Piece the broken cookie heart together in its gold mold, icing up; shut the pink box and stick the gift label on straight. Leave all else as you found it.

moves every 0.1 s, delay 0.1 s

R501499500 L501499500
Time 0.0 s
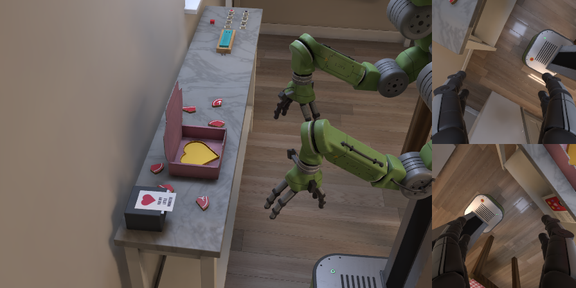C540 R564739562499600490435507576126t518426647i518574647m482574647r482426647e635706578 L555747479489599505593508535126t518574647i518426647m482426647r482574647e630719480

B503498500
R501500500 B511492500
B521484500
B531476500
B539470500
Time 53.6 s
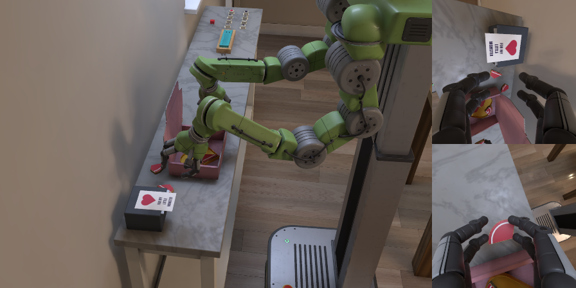C540 R499766620516591539593499463034t518465647i518515647m482524648r482463647e564713612 L470743515454587516412452507049t518533647i518468647m482467647r482533647e565726516

R483492466496472501500
R482498466496471501500
R482500468497470501500
R482500468498470502500
R483500467499470503500
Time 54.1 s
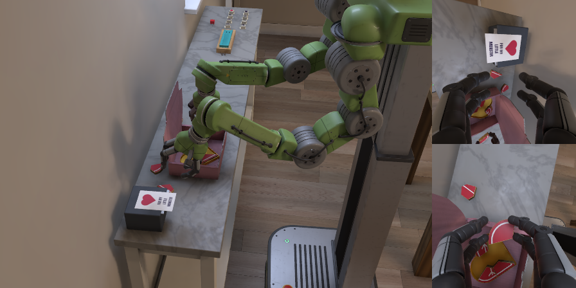C540 R489763602495593536599499517033t518465647i518515647m482524648r482463647e564712607 L470744515454587516412452507049t518533647i518468647m482467647r482533647e565726516

R483499466500470503500
R482499464502470503500
R480502461503470504500
R480506460503472504500
R484518467503478503500
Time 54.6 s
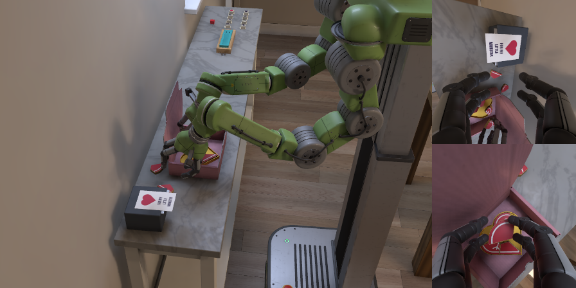C540 R478764581472591530574500568033t518465647i518515647m482524648r482463647e563714601 L470744515454587515412452507049t518533647i518468647m482467647r482533647e566726516

R489530476503484503500
R495532488501491502500
R499526497
R501515501
R501505501
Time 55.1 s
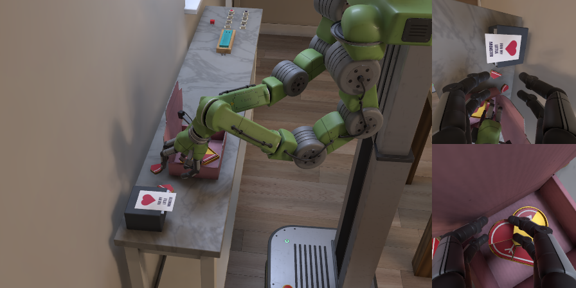C540 R473777572464589527559499581033t518465647i518515647m482524648r482463647e561718596 L470744515454587516412452507049t518533647i518468647m482467647r482533647e566726516

hold
hold
R501503500502504503500
R501507499504507506500
R501507499503505504500
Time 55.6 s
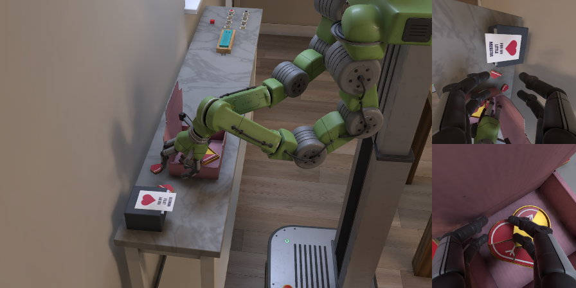C540 R473779572462588530562500578033t518465647i518515647m482524648r482463647e561719596 L470744515454587516412452507049t518533647i518468647m482467647r482533647e565726516

R501505500
hold
hold
hold
Rm500505500r500490500
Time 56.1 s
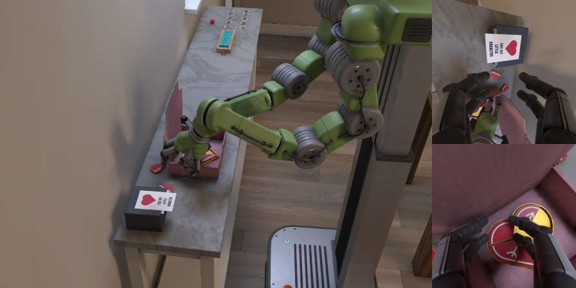C540 R473781571461586533564500577033t518466647i518515647m482524648r482463647e561720595 L470744515454587516412452507049t518533647i518468647m482467647r482533647e565726516

Rm500507500r500489500
Rm500507500r500489500
Rm500502500r500489499
Rm500498500r500490499
hold
